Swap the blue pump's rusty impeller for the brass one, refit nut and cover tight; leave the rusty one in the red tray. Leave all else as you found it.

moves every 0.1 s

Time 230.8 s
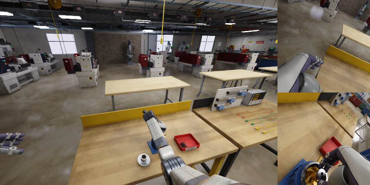C524 R539659412500600500589500546022t510525624i523563626m506562625r490543556l478542551e538626320 L390585319561558554573486433096t515512623i521394624m504394625r487393622l472396602e397620230

R500490500500488500500t505480500i500521500m500525500r500497503l501497503
R499484498500478500500t504486500m500521500r500498506l501498505
R497480494501469500500t502493500m500511500r500499504e528513485
R492484488504462499500t501500500i500503500m500501500e536518476
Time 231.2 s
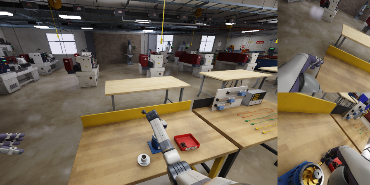C524 R538653410500600501569499573058t514510624i524583626m506583625r490540561l479539556e545629317 L390585319561558554573486433096t515512623i521394624m504394625r487393622l472396602e398620230

R487491482507458499500r500500502l500501503
R483497477510457498500r500500502
R480499473513459498500r500500502
R474501464518466498500r500500502l500500501
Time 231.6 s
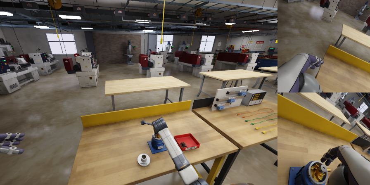C524 R532651403500599513525487596057t515511624i524583626m506582625r490540563l478540558e561637303 L390585319561558554573486433096t515512623i521394624m504394625r487393622l472396602e397620230

R467502455522475499500r500500502
R462502449518484502500r500500502l500499501
R460503448511490503500
R462512453504493503500
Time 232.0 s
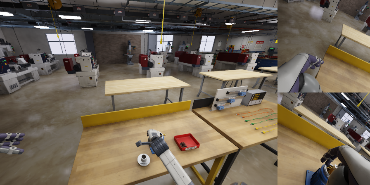C524 R518652385493593536499464593056t515511624i524583626m506582625r490540566l478539559e567644281 L390584319561558554573486433096t515512623i521394624m504394625r487393622l472396602e397620230

R467525461500494502500e494507465
R479539476499496501500e498504473
R491546489500497500500
R498541497500497500500
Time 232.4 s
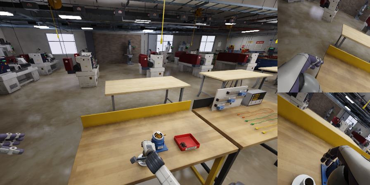C524 R508667373489593536493464593056t515511624i524583626m506582625r490540566l478539559e566646269 L390585319561558554573486433096t515512623i521394624m504394625r487393622l472396602e397620230

R500529499
R500515500
hold
hold
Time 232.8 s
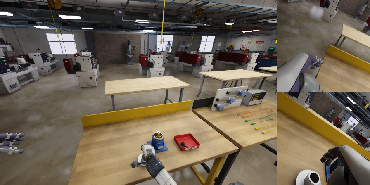C524 R508673373489593535492464593056t515511624i524583626m506582625r490540566l478539559e566646267 L390585319561558554573486433096t515512623i521394624m504394625r487393622l472396602e397620230

hold
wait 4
R499500501
hold
hold
